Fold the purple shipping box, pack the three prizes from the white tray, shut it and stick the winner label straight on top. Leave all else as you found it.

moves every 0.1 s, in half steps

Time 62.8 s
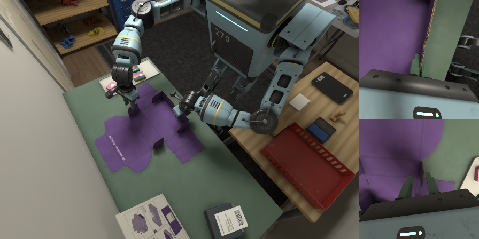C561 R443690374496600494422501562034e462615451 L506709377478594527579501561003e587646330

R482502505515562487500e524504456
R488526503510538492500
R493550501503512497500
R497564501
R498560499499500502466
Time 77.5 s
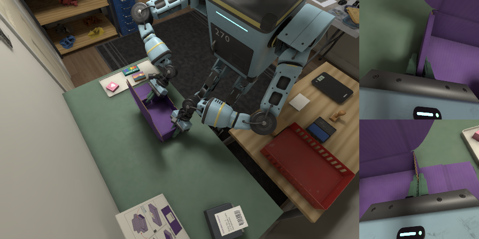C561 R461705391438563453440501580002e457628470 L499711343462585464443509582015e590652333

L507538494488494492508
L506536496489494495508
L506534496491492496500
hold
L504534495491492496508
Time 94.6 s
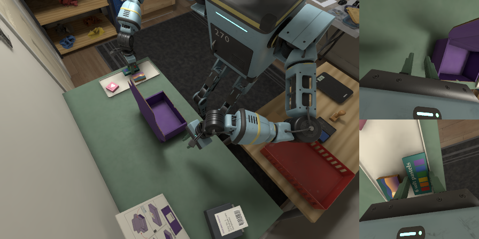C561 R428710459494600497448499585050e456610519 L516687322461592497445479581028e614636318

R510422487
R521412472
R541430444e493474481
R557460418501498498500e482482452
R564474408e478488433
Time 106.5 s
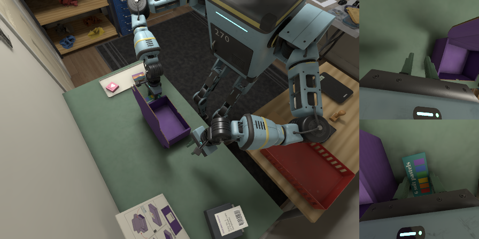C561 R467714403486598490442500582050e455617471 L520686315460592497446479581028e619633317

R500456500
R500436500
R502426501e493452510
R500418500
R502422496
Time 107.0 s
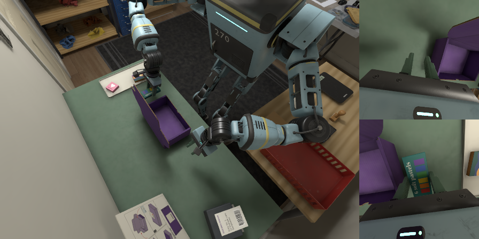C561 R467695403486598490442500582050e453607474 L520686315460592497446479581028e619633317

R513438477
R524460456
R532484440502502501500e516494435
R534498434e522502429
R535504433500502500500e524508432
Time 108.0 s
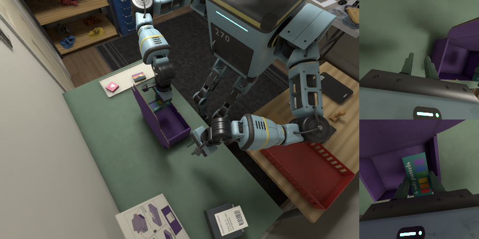C561 R482689376485598491444499583050e463606448 L520686315460592497446479581028e619633318

hold
R500500500498500499500
R498504499
R492532494
R486560492
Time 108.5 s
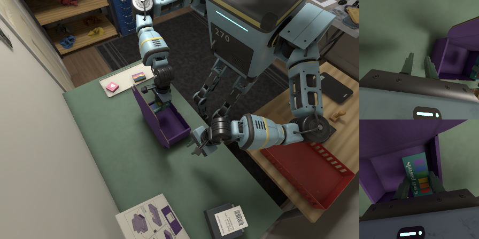C561 R481694375486598490444500583050e463608448 L520686315460592497446479581028e619633318

R491572496
R496568498e510538487
R500566500e512536488
R500560500e513536491
R500544500
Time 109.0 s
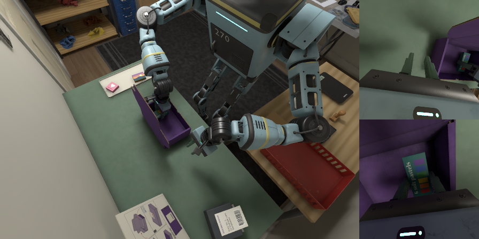C561 R480712375486598490444500583050e466619445 L520686315460592497446479581028e619633317

R500530500500502500507
R500512500
R500504500500500500500
hold
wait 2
R500466500
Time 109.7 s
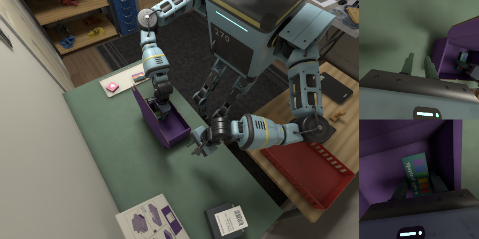C561 R480714375486598490445500583057e467621444 L520686315460592497446479581028e619633318

R502424501
R500390500e478428514
R498382508500500500519e478422519
R484394535e471432544
R468424565500502500500e463448571
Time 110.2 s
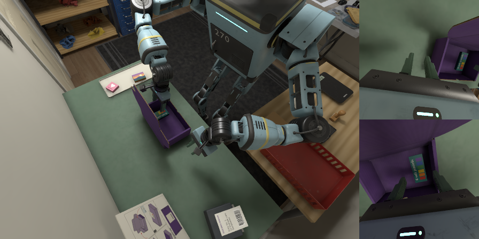C561 R479688377485598490445500583076e461605451 L521686315460592497446479581028e619633317

R453468593501504498500e459470589
R446502609503506499500e461490605
R443516615502506501500e468500613
R443520615500504500500e476502615
R445526616501504498500e484506616
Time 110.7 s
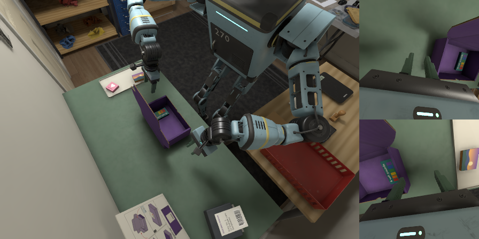C561 R465686406485598491448500586076e452601479 L520686315460592497446479581028e619633318

R444524613500506500500e493506616
R442522612500506500500e504508612
R444526613e512508613
R444524613500504500500e520508610
R450522605500506500500e525508599
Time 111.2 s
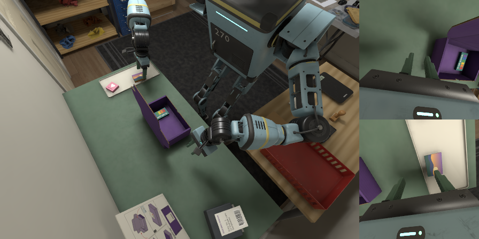C561 R449693437485598491452501588076e454603511 L520686315460592497446479581028e619633318

R468514565
R487504523
R500500500502500501500
R501500498
R500500500500496500514
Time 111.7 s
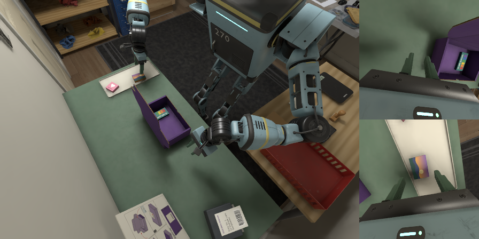C561 R445694445485598492454500589076e456604519 L520686315460592497446479581028e619633318

R497504501500472500500
R496510500500444500500
R496512500500432500500e506512516
R496512500500430500500
R496512500500430500500
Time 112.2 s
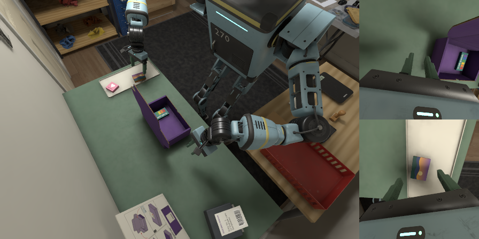C561 R444697446490599486418500558090e457606521 L520686315460592497446479581028e619633318

R496510500499430502500
R495510502499430502500
R497510503500430500500
R496512500500430500500e495494491
R496512500500428500500
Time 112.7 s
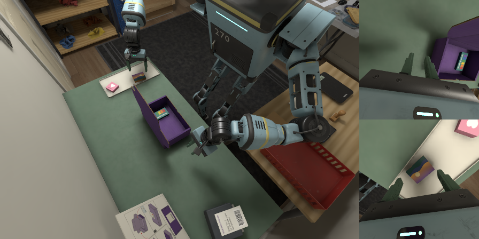C561 R443700446501598483400500496090e457606521 L520686315460592497446479581028e619633317

R496510500500430500500
R497514501500434500500
R499538497500460500500
R501556494500486500500
R502554495
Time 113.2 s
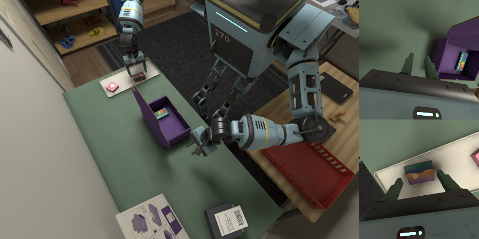C561 R443708445509598485412501453090e455610515 L520686315460592497446479581028e619633317

R501538498499500502497e496510480
R500520500
R500504500500500500497
hold
R500500500500500500497
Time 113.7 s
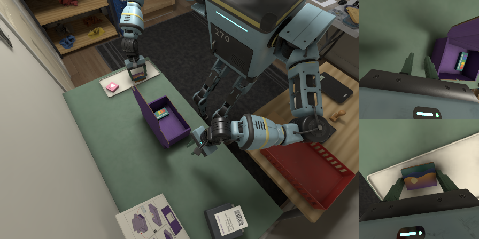C561 R443713445509598485412500453084e455611513 L520686315460592497446479581028e619633318

hold
R500500500500500500497
hold
R500500500500500500497
hold
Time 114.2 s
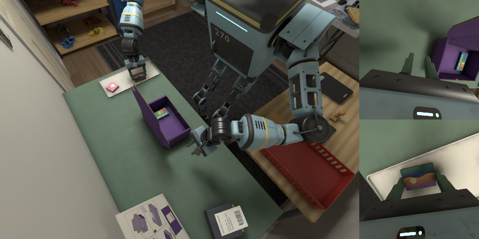C561 R443713445509598485412500453076e454611513 L520686315460592497446479581028e619633318

R500500500500500500497
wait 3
R500476500
R502448496
R509420484
R524412467
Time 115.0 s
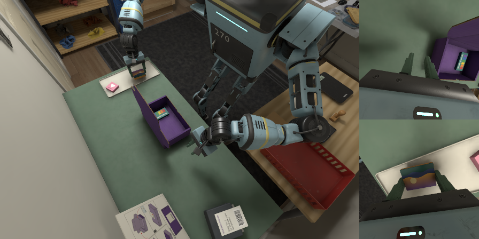C561 R444703444508598485412500453075e455608516 L520686315460592497446479581028e619633318

R544428437500498500500e491470472
R560454413500496500500e482476433
R567468401
R568470399500496500500
R570470400e490486405
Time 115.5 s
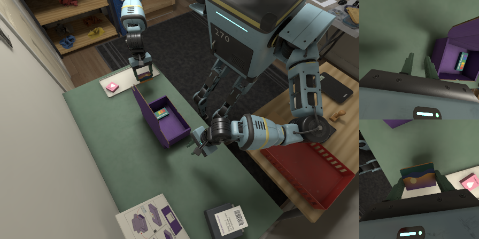C561 R459690421508598485413500451075e452602500 L520686315460592497446479581028e619633317

R568470399500496500500e497484395
R566474398e504488394
R566478398500498500500e511492393
R566486398500496500500e519498392
R565488396e527502392
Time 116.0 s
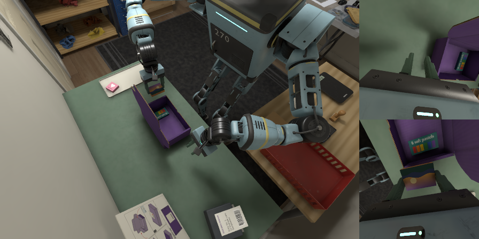C561 R477683394509599486415500448075e454599471 L520687315461592497446479581028e619633317

R565492396498498499500e536506393
R566494394498496499500e544510395
R565496396e552514396
R561498396500498500500e560516402
R545522397500496500500e566534409
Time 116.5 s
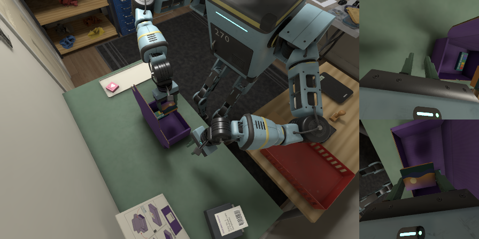C561 R495682365510599486416500446075e467602443 L520686315460592497446479581028e619633317

R526544409e564548422
R512536446
hold
R496498500
hold
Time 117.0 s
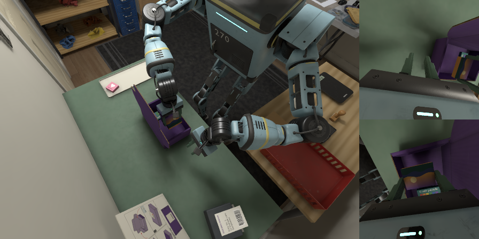C561 R499688353510599486417500445075e476609432 L520686315460592497446479581028e619633317

R499508497
R504536491
R507564485
R505576489
R502572496
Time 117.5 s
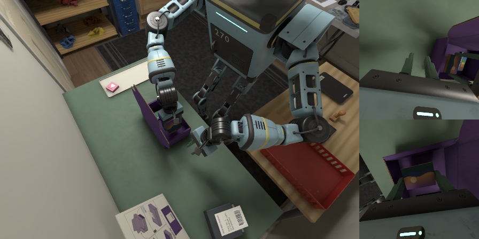C561 R500699350510599486417501445075e480617429 L520686315460592497446479581028e619633317

R500568500e521538492
R500566500
R500548500
R500530500500500500508
R498514499
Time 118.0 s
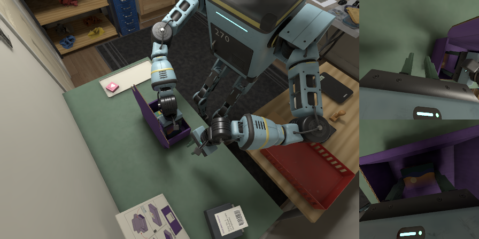C561 R500713350510599486417500445083e484626428 L520686315460592497446479581028e619633317

R500510500
hold
hold
hold
R502466501
R502426501
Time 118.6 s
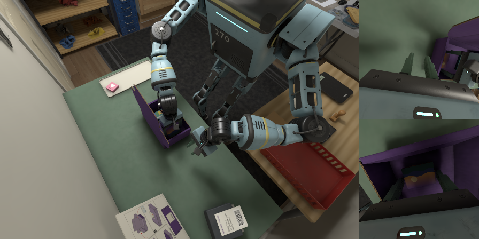C561 R500709350510599486417500445083e484625428 L520687315460592497446479581028e619633317

R498392499e467426509
R499384506500500500493e468420512
R491392529500506500500e457422531
R481416555501514498500e445432554
R468454584501522498500e435448574
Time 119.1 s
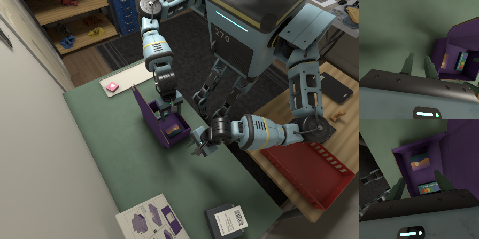C561 R497683358509598485413500451076e472605435 L520686315460592497446479581028e619633318

R461490605500528500500e433468588
R453504613500532500500e439476595
R447508612501532498500e448478599
R436510601501532498500
R422512590502532501500
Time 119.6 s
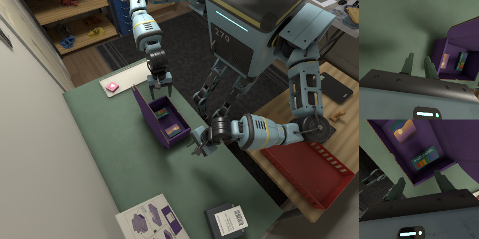C561 R482684387504598482402500478076e457598461 L520686315460592497446479581028e619633318

R406514576502530501500
R396512565500530500500e480502577
R392514558501530498500e486504569
R392514554501530498500e490510559
R391514551500530500500e494510552
